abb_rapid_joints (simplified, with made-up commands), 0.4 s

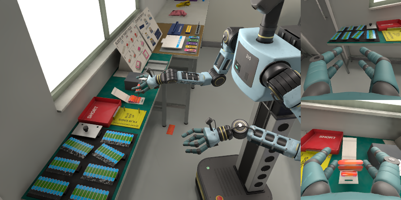R joints 4 9 -11 107 -29 -53 126, 600 -279 917, 87 -32 -38, -31 -95 9, 93, tips 19 -54 131, 19 55 131, -19 38 132, -19 -40 132. L joints -39 47 -9 143 -35 -40 148, 422 231 939, 95 -7 -30, -13 -98 -17, 40, tips 19 28 131, 19 -28 131, -19 -28 131, -19 28 131. Torso joints 709. Base. Camera 624 882 1675, -7 -80 -60, -99 11 -3
T_ROB_R: MoveAbsJ [4.2,9.4,-10.8,106.8,-29.4,-52.9,125.6], v10, fine, tool0;
T_ROB_R: g_MoveTo 92.7;
T_ROB_R: Set_thumb [18.6,-54.2,131.5];
T_ROB_R: Set_index [18.6,54.7,131.3];
T_ROB_R: Set_middle [-18.6,37.8,132.0];
T_ROB_R: Set_ring [-18.6,-40.5,132.0];
T_ROB_L: MoveAbsJ [-39.2,47.5,-9.0,143.1,-34.8,-39.5,147.9], v10, fine, tool0;
T_ROB_L: g_MoveTo 39.5;
T_ROB_L: Set_thumb [18.9,28.0,131.5];
T_ROB_L: Set_index [18.6,-27.7,131.0];
T_ROB_L: Set_middle [-18.6,-28.0,131.1];
T_ROB_L: Set_ring [-18.6,27.8,131.0];
Set_torso [709.4];
Set_base [0.0,0.0,0.0];

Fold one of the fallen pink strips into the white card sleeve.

T_ROB_R: MoveAbsJ [5.0,9.9,-9.2,106.4,-22.4,-54.7,125.7], v30, fine, tool0;
T_ROB_R: g_MoveTo 92.9;
T_ROB_R: Set_thumb [18.6,-54.4,131.5];
T_ROB_R: Set_index [18.6,54.4,131.0];
T_ROB_R: Set_middle [-18.6,33.9,131.8];
T_ROB_R: Set_ring [-18.6,-37.1,132.0];
T_ROB_L: MoveAbsJ [-39.2,47.4,-9.0,143.0,-35.0,-39.4,148.0], v10, fine, tool0;
T_ROB_L: Set_thumb [18.9,28.8,131.0];
T_ROB_L: Set_index [18.6,-28.0,131.5];
T_ROB_L: Set_middle [-18.6,-28.0,131.5];
T_ROB_L: Set_ring [-18.6,27.8,131.1];
